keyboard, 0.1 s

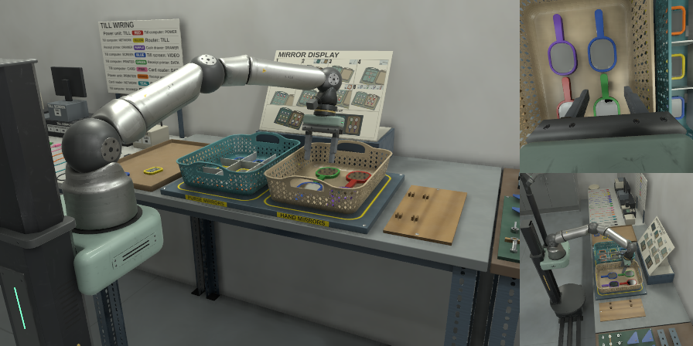R 158 405 1267, -15 95 -27, -88 0 48, 64. Base. Camera 479, -1 33 94, 100 4 0

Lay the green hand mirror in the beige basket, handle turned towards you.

> a9 r20 s2 i2 l1 z35
